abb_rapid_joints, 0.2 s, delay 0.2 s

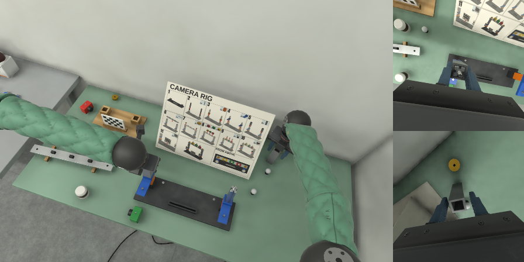R joints 87 41 -109 53 -79 72 -150, 986 -530 81, 0 0 -100, -34 -94 0, 50. L joints 85 22 -94 111 63 -86 91, 713 -85 194, 34 1 -94, 1 -100 0, 29. Torso joints 730. Base. Camera 384 -303 978, 54 11 -83, 30 -95 8
T_ROB_R: MoveAbsJ [87.4,41.4,-109.2,52.8,-78.7,71.8,-149.9], vmax, fine, tool0;
T_ROB_R: g_MoveTo 50.5;
T_ROB_L: MoveAbsJ [85.2,22.3,-93.9,111.0,63.0,-86.5,91.1], vmax, fine, tool0;
T_ROB_L: g_MoveTo 29.3;
Set_torso [729.9];
Set_base [0.0,0.0,0.0];

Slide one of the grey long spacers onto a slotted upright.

T_ROB_R: MoveAbsJ [87.4,41.2,-109.4,52.6,-78.9,71.8,-149.8], vmax, fine, tool0;
T_ROB_R: g_MoveTo 18.4;
T_ROB_L: MoveAbsJ [85.2,22.3,-94.0,110.8,63.0,-86.5,91.0], vmax, fine, tool0;
T_ROB_L: g_MoveTo 48.3;
